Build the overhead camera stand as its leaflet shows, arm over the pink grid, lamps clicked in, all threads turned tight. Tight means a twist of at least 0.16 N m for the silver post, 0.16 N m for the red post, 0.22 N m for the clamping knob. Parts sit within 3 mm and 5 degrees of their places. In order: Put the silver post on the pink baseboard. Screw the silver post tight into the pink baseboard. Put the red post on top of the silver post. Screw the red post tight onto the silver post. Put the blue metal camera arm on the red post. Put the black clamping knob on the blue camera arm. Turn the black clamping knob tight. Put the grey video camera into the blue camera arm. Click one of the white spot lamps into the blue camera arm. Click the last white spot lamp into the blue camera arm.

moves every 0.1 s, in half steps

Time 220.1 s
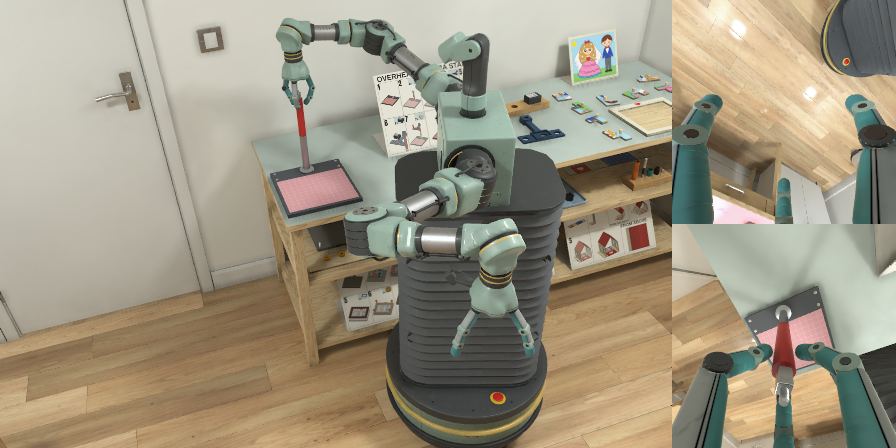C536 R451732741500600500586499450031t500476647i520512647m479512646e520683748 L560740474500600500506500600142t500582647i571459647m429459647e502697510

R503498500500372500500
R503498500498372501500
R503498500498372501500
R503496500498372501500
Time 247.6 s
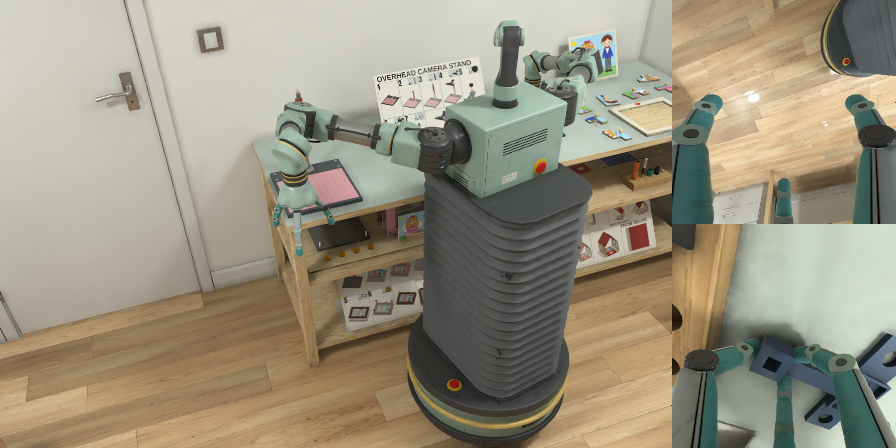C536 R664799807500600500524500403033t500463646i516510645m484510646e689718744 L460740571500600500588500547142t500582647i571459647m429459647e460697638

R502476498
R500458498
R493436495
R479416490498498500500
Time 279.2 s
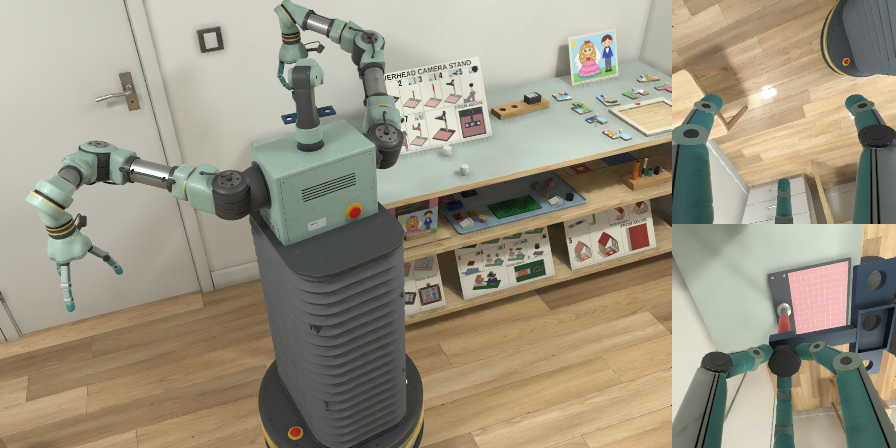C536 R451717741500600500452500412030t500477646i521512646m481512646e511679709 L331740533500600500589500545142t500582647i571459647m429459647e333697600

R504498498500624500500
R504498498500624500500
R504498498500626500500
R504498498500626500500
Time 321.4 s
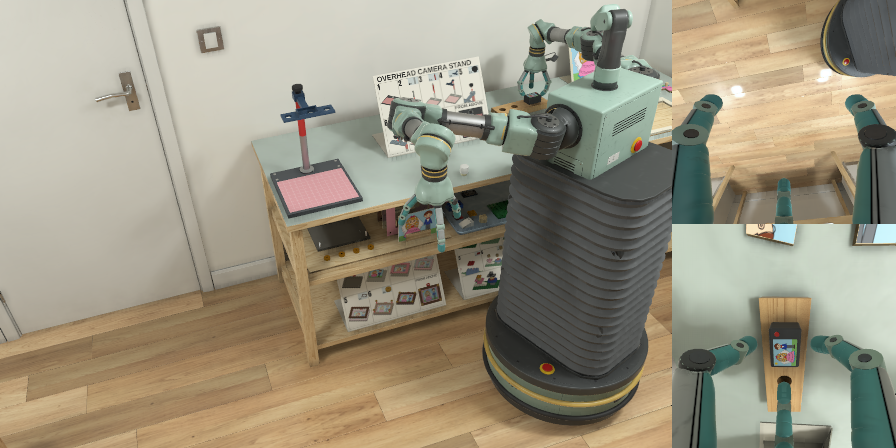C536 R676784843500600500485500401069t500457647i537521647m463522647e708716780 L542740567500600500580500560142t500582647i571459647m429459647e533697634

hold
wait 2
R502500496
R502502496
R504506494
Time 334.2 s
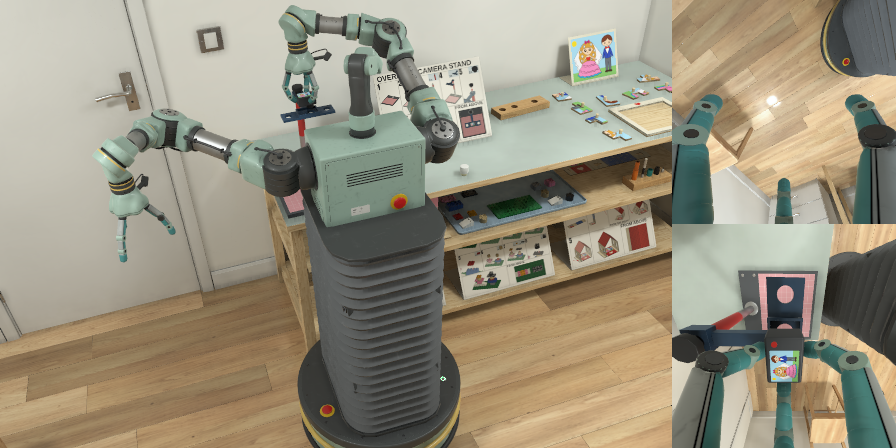C536 R458713711501600500478500402042t500472647i526515646m475514646e527668702 L354740574500600500596500527142t500582647i571459647m429459647e369697640

R504498501
hold
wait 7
R505500496502502499500
R505504496
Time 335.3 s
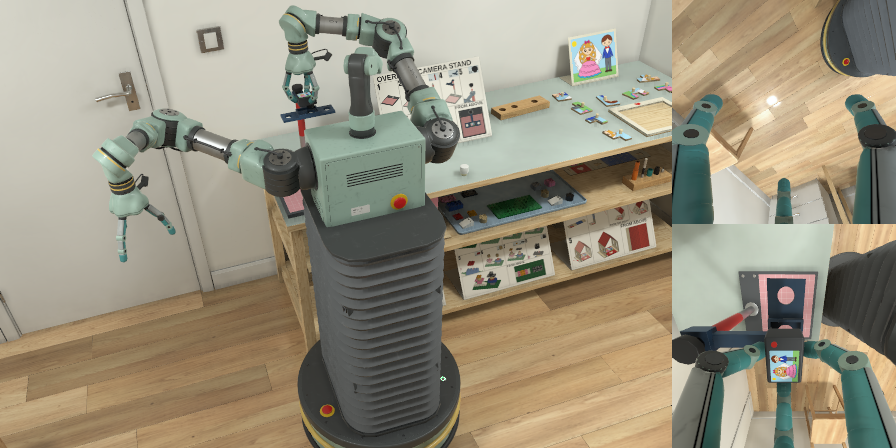C536 R459714711501600500477501403042t500472647i526515646m475514646e527668702 L354740574500600500596500527142t500582647i571459647m429459647e369697640

R505506496
R503506497500502500500
R503506497
R503508497
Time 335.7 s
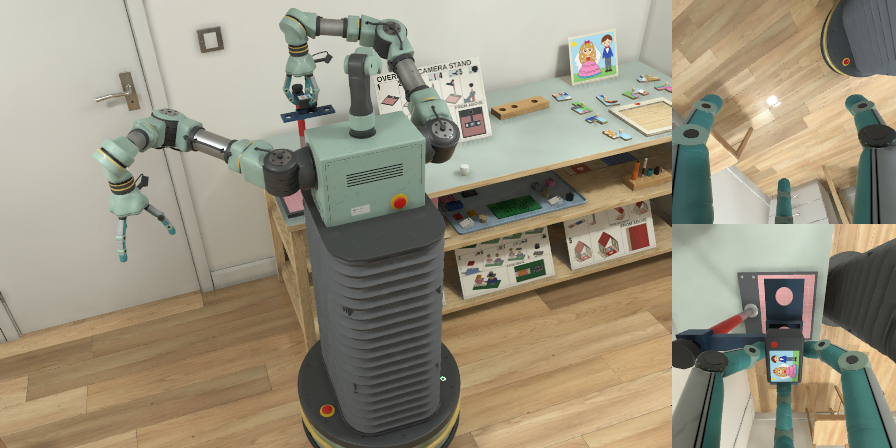C536 R459715711502600500476501403042t500472647i526515646m475514646e527669703 L354740574500600500596500527142t500582647i571459647m429459647e369697640

R503510497
R504510499
R504506499
R504504499
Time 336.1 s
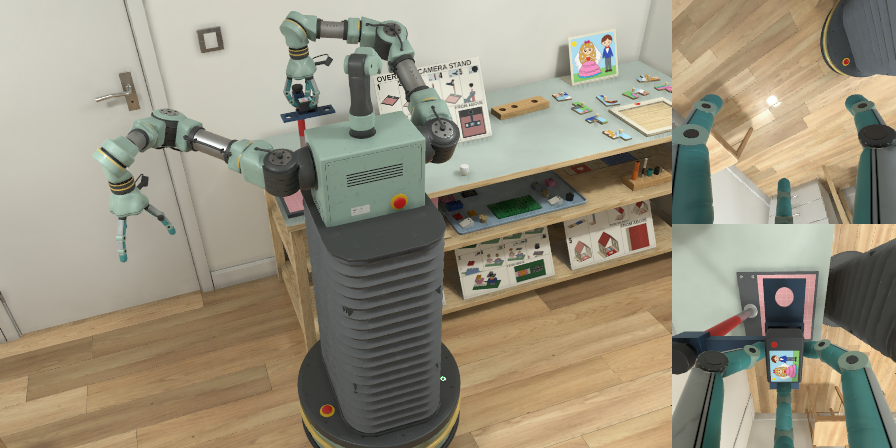C536 R459718711502600500476501403042t500472647i526515646m475514646e527671704 L354740574500600500596500527142t500582647i571459647m429459647e369697640

R503504497
R503504497
R503506497
R504506499
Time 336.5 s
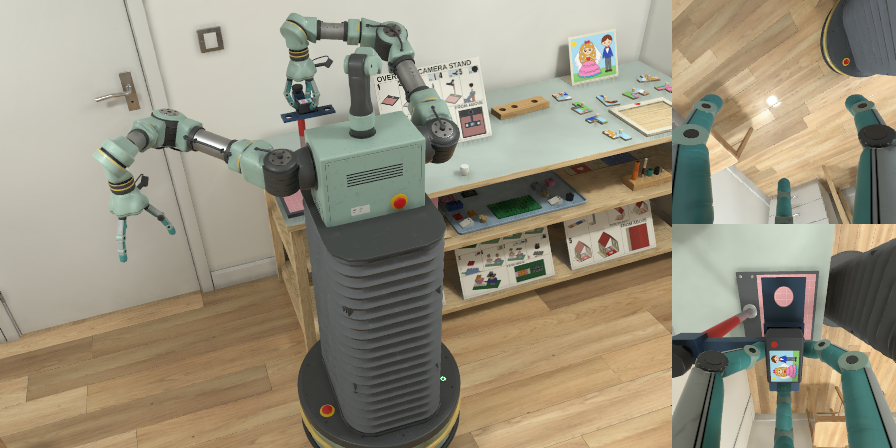C536 R459719710502600500476501403042t500472647i526515646m475514646e528671704 L354740574500600500596500527142t500582647i571459647m429459647e369697640

R504506499
R504506499
R503504497
R501502497
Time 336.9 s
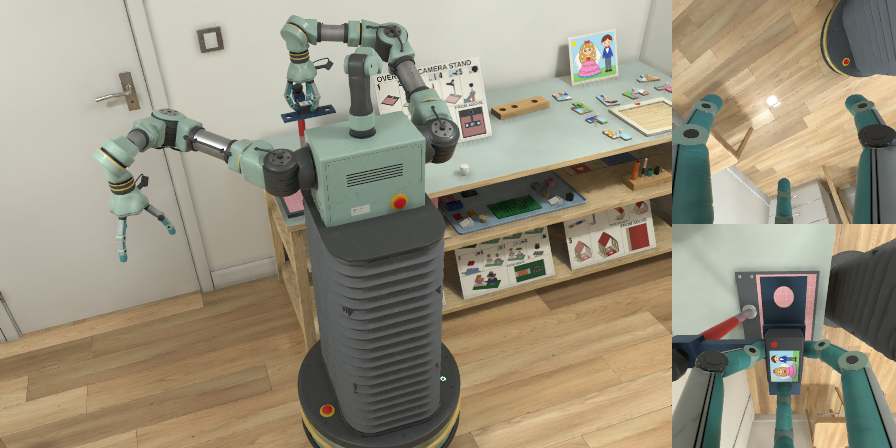C536 R459721711502600500476501403042t500472647i526515646m475514646e528673705 L354740574500600500596500527142t500582647i571459647m429459647e369697640

R501502497
hold
R504502499
R504502499
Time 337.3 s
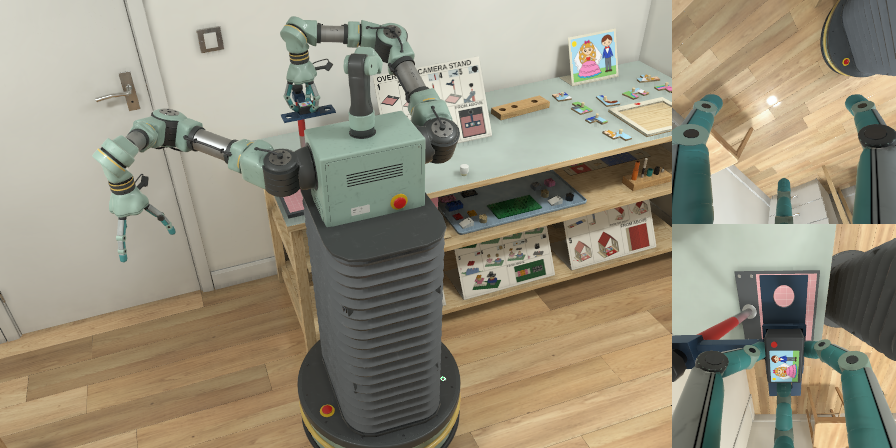C536 R459721711502600500476501403042t500472646i526515646m475514646e528673705 L354740574500600500596500527142t500582647i571459647m429459647e369697640

R504502499
R504504499t501517493i482484491
hold
R504498499
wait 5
Rt501516494i482486492m512492495
Rt500508498i492493497m506496498
Rt500499500i500500501m500500501
Rt500498500i501501500m499501500
Rt500497500i502501500m498501500
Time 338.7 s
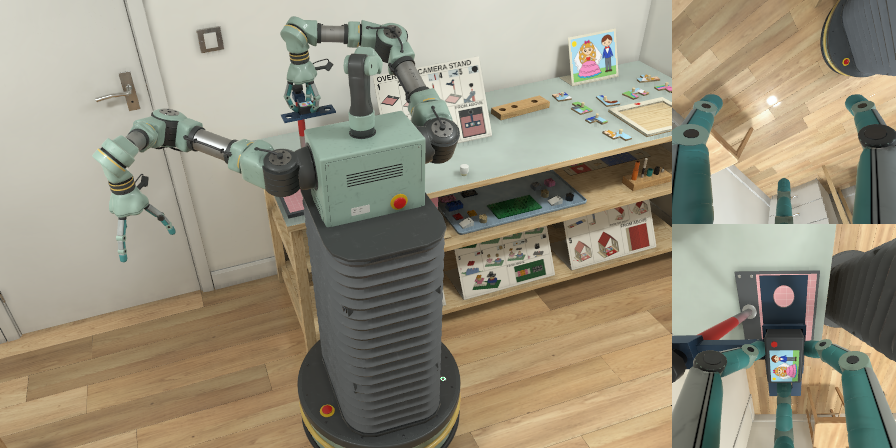C536 R459721711502600500476501403046t500469647i527516647m474515646e528673705 L354740574500600500596500527142t500582647i571459647m429459647e369697640

Rt500497499i503501499m497502499
Rt500491500i508504500m492505500
hold
R503496497i505503500m495503501
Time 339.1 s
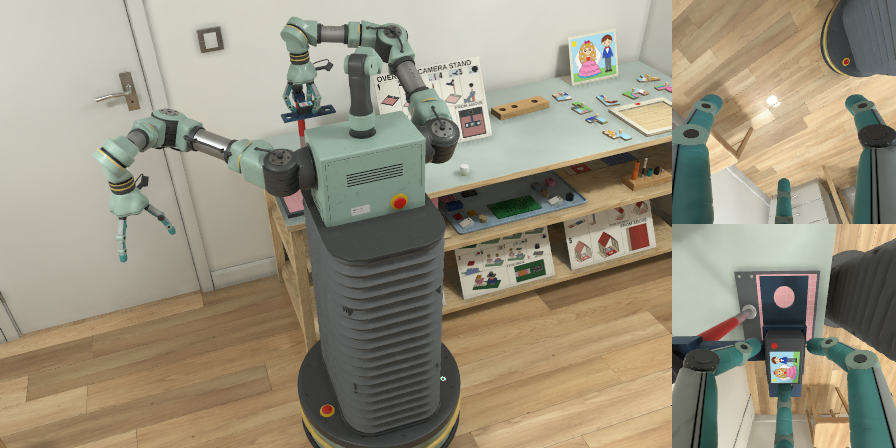C536 R459722711502600500476501403061t500461647i534519647m467519646e528673705 L354740574500600500596500527142t500582647i571459647m429459647e369697640

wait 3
R502496499
hold
hold
R503486497
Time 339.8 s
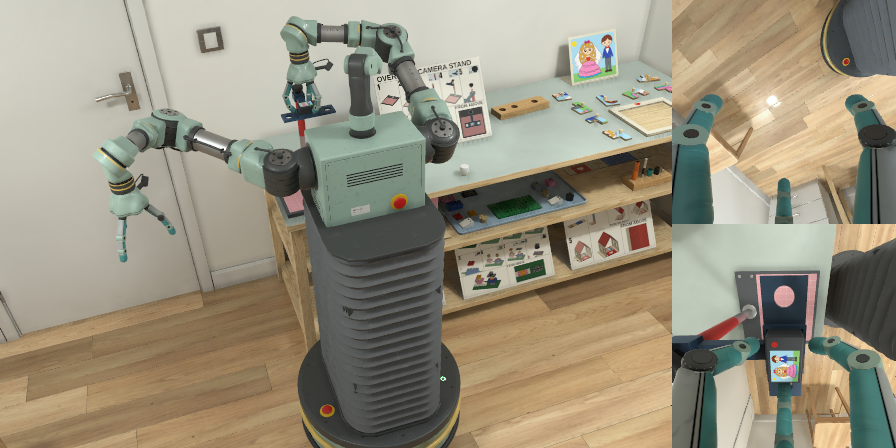C536 R459721711502600500476501403063t500460647i535520647m466520647e528673705 L354740574500600500596500527142t500582647i571459647m429459647e369697640

R503470497
R506446498501502502500
R510426499501504502500
R541430503500506500500
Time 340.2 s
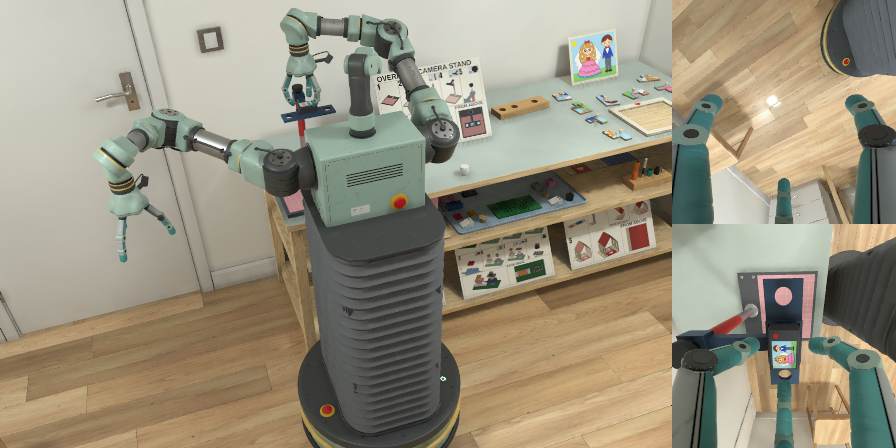C536 R459713711501600501475501403063t500460647i535520647m466520647e528668702 L354740574500600500596500527142t500582647i571459647m429459647e369697640

R583454508500506500500
R618494513500508500500
R633528514500510500500
R635552514500510500500
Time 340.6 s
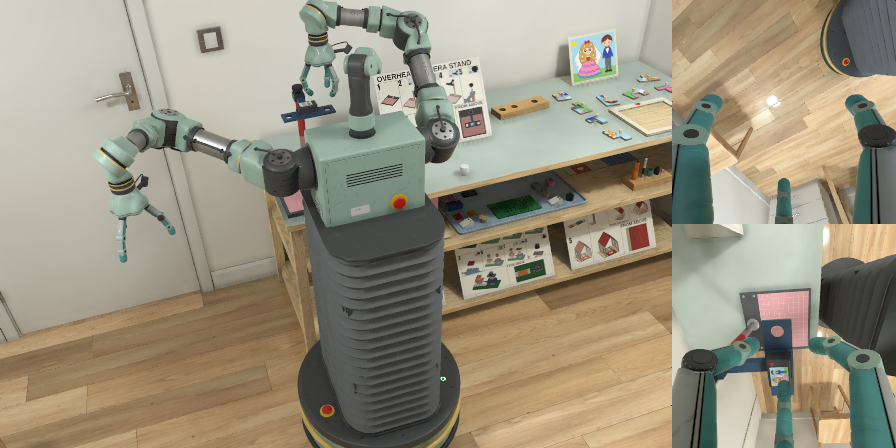C536 R477710712501600501470501404063t500460647i535520647m466520647e545666705 L355740574500600500596500527142t500582647i571459647m429459647e370697640

R633560512500510500500
R632562510498510501500
R632560510498510501500
R633560512500508500500
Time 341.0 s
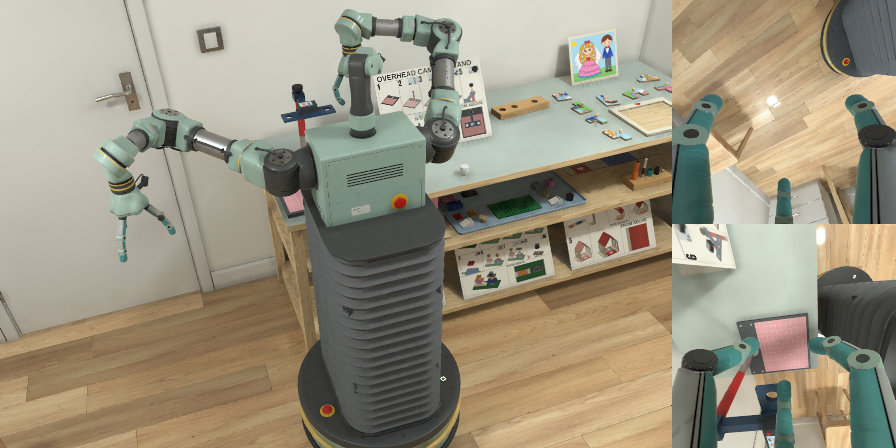C536 R501721715500600500464500407063t500460647i535520647m466520647e570675709 L354740574500600500596500527142t500582647i571459647m429459647e369697640

R633560514500508500500
R633562514499510498500
R633562512499510498500
R631560513499510498500
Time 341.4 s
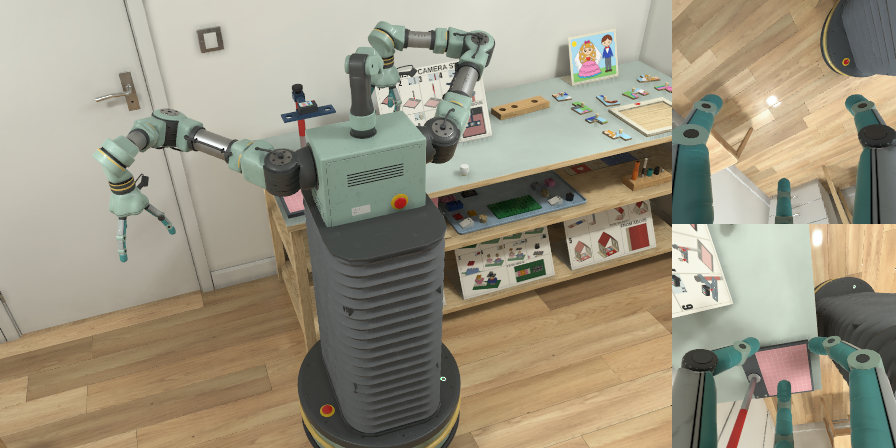C536 R525733717500600500459500409063t500460647i535520647m466520647e594684704 L355740574500600500596500527142t500582647i571459647m429459647e369697640

R631560513500508500500
R631560513500508500500
R633562512500508500500
R633562512500510500500
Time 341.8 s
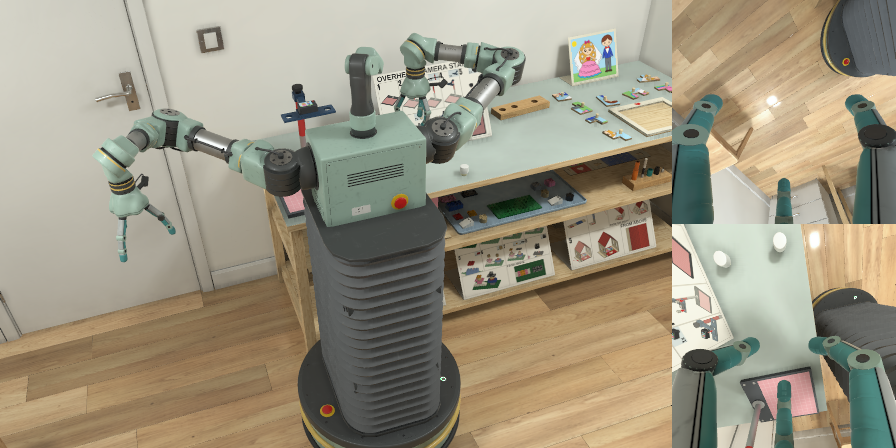C536 R549745719500600500454500411063t500460647i535520647m466520647e614694693 L355740574500600500596500527142t500582647i571459647m429459647e369697640

R633560512500510500500
R631560513500510500500
R629564514499510498500
R618578511499510498500
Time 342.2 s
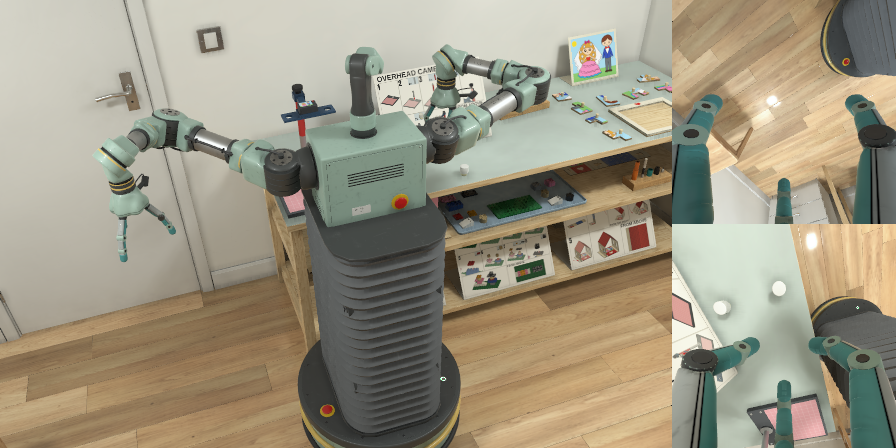C536 R574757722499600499449499414063t500460647i535520647m466520647e629704678 L355740574500600500596500527142t500582647i571459647m429459647e369697640

R601594510502510499500
R571612506502508499500
R541622503502508499500
R516612499500506500500
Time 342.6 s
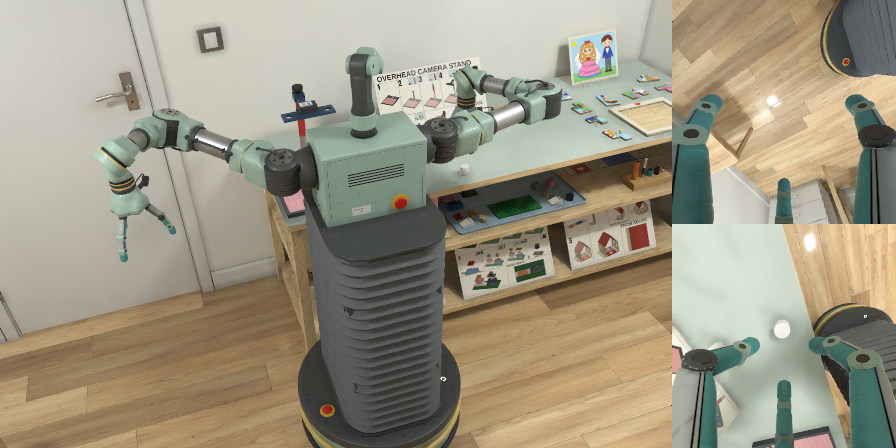C536 R588776723500600500444499417063t500460647i535520647m466520647e634711670 L355740574500600500596500527142t500582647i571459647m429459647e369697640

R506586498
R501550497502502499500
R499522498
R499504498
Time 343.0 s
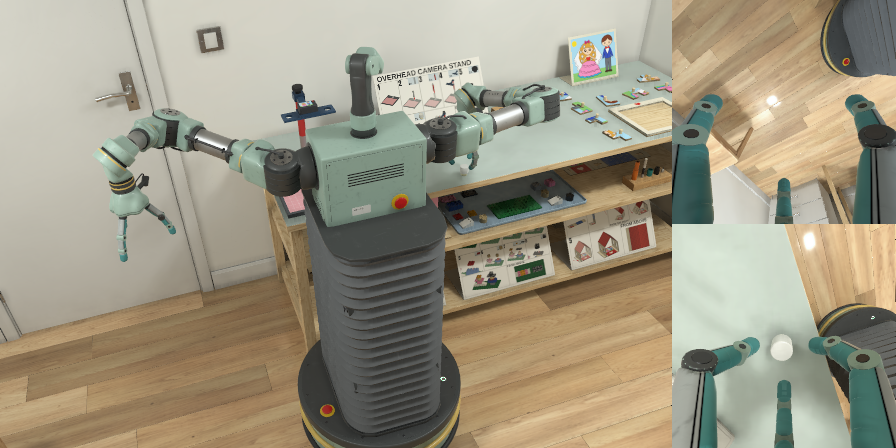C536 R589789723500600500442500418063t500460647i535520647m466520647e634714671 L355740574500600500596500527142t500582647i571459647m429459647e369697640

hold
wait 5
R499498498
R497498499
hold
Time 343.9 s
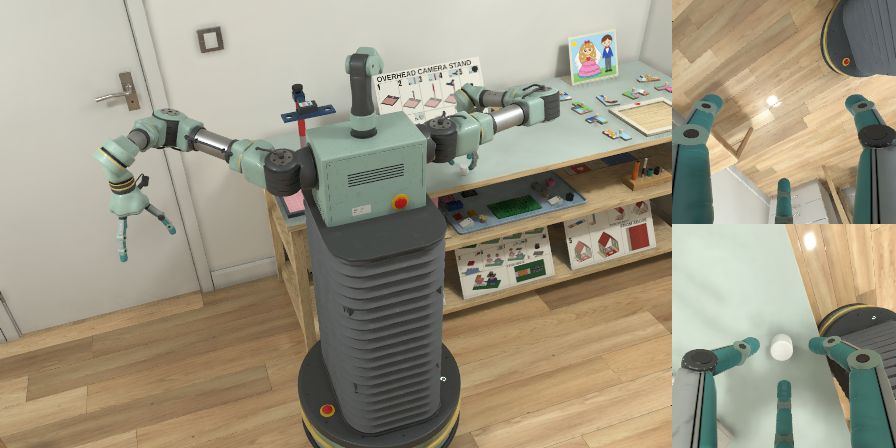C536 R589789723500600500442500418063t500460647i535520647m466520647e634714671 L355740574500600500596500527142t500582647i571459647m429459647e369697640

hold
hold
Rt500505500i496498500m504497500
R502500499
R503504501t500505500i496498500m504497500
